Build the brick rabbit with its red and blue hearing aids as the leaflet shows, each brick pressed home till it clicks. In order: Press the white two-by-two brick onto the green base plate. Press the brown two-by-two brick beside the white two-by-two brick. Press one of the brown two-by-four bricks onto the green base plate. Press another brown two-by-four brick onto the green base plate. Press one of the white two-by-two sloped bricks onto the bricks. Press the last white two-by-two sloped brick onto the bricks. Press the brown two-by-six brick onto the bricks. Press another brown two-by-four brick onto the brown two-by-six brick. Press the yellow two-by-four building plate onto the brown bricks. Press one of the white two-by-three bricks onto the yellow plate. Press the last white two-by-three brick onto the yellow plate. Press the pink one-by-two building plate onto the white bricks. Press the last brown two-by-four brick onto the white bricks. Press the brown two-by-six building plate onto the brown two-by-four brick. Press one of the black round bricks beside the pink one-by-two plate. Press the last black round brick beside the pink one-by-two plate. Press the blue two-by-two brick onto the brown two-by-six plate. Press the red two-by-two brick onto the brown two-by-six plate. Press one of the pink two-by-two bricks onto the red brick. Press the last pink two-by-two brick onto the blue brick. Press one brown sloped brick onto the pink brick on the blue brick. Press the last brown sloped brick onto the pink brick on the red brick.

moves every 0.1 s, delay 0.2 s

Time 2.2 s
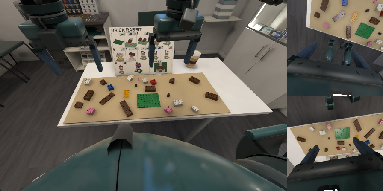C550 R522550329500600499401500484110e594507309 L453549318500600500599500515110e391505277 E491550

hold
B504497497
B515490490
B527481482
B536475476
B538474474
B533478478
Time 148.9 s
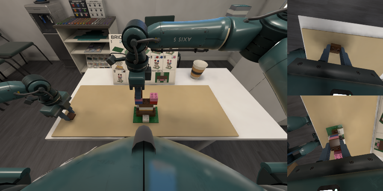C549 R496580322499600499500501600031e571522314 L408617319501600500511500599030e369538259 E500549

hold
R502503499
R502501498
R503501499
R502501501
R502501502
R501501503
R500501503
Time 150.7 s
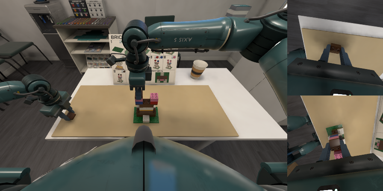C549 R496580322500600499500501600031e571522314 L408617319501600500511499599030e369538259 E500549

hold
R501511501
R501508501
R501507501
hold
hold
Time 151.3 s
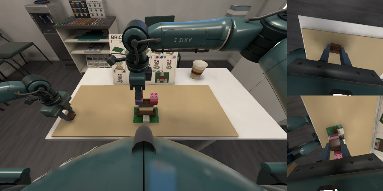C549 R496580322499600499500501600031e571522314 L408617319501600500511500599030e369538259 E500549

R500503500
R500501500
R501501499
R502501499
R503501500
R504501500
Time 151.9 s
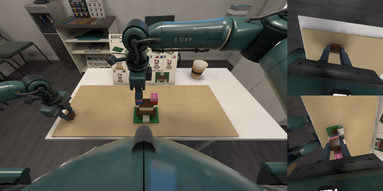C549 R496580322499600499500501600031e572522313 L408617319501600500511500599030e369538259 E500549

R503501501
R502501502
R500502502
R499502501
R498501500
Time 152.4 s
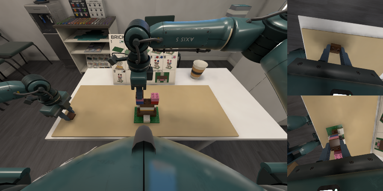C549 R497580322499600499500501600031e572522313 L408617319501600500511500599030e369538259 E500549

R497502500
R498506500
R500510500
R500513500
R500515500
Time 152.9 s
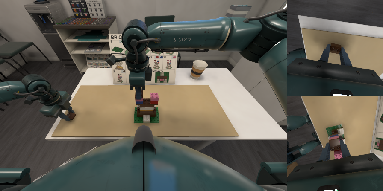C549 R496580322500600499500501600031e571522314 L408617319501600500511499599030e369538259 E500549

R500516500
R500515500
R500511500
R500508500
R500507500
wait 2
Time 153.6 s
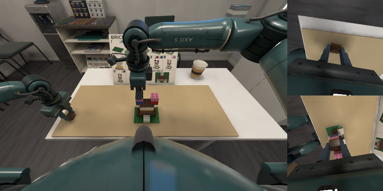C549 R497580322500600499500501600031e572522314 L408617319501600500511500599030e369538259 E500549

R499507500500499500510
R500507500500499500509
R500507500499500500500
hold
R499498500 L500499500
R499496500 L500497500
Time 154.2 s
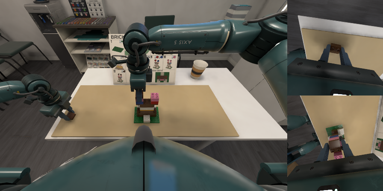C549 R497581322500600499500501600040e571523314 L408617319501600500511500599030e369538259 E500549

R502489500500499500500 L502490500
R505478500500498500500 L505479500
R516474499501494500540 L515470500
R531478497501489500540 L527467501500499500500
R544490496500485500540e542496487 L539469501e508488521
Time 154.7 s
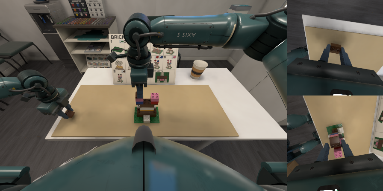C549 R499574322500600499495501600043e574519312 L411609319501600501511499599030e369537258 E500549

R550502496499483500540 L546474502500499500500
R551511495499483499540 L549477502500498500500
R551514495500483499540 L550479502
R552514496500483500500 L550478502500499500500
R552513496500483500500 L550478501500499500500e524485537
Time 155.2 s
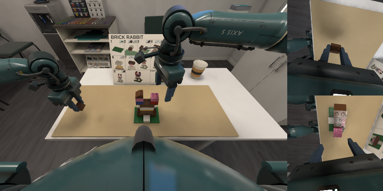C549 R524574320500600499466501594088e598522303 L434595320500600500508500600030e375531273 E500549

R551513496500483499500 L550478501e528482536
R551513495500483499500 L549478502500498499500e531481534
R549513496499484500500 L549478502
R544512496499485500500 L550478502500499500500
R535510497500488499500 L549479501500499500500
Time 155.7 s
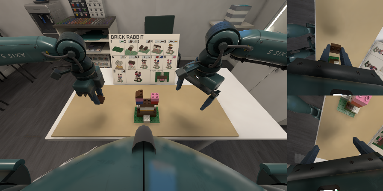C549 R552581317499600499440500580110e620530285 L460583321501600500506500600030e390522292 E500549

R524506498500492499500 L549478502500498499500
R513503499500495500500 L549478502
R505501500500498500500 L550478502500499500500e544482518
L550479501500499500500
L550479501
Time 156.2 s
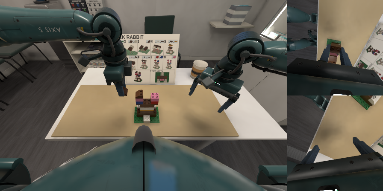C549 R563584316499600499429500570110e626532276 L487571321500600500503500600030e413513305 E500549

L548487501500499499500
L545499502500498499500
L535513502
L521524501500499500500
L509525500
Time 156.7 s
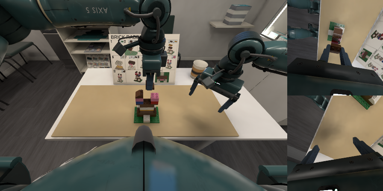C549 R563584316500600499429501571110e626532276 L510568322501600499501501600030e435511311 E500549

L503518500
L501510500
L500504500
hold
hold
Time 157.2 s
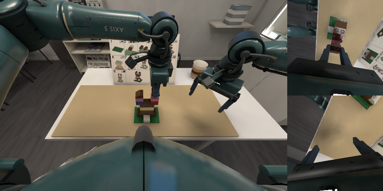C549 R563584316500600499429501571110e626532276 L513576322501600499500501600030e438515312 E500549

hold
L500504500
L500508500
L499507500
L497503500
L497501501
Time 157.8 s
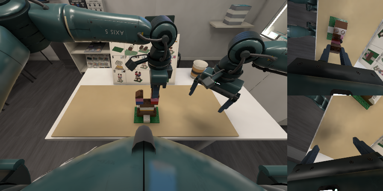C549 R563584316500600499429501571110e626532276 L513578322501600499500501600030e438515313 E500549

hold
L501501501
L503502500
L502505500
L500507500
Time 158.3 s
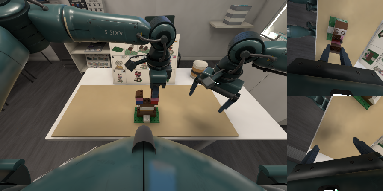C549 R563584316500600499429501571110e626532276 L513578322501600499500501600030e438516313 E500549

L499510500
L499512500
hold
hold
L499506501
L499503501
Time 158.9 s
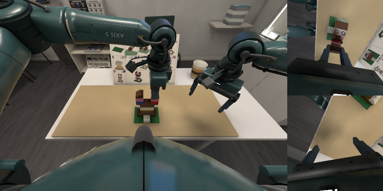C549 R563584317500600499429500571110e626532276 L513579322501600500500500600030e438516313 E500549

L499502501
hold
L500502500
hold
L500502500500500500510
L500502500500500500509e501497499
hold
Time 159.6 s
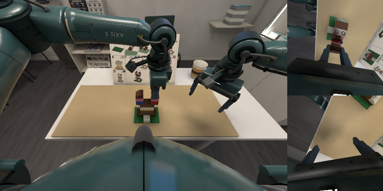C549 R563584316500600499429501571110e626532276 L513579322501600499500501600031e438516313 E500549

hold
L500499500
L500498500
L499494500
L495485500
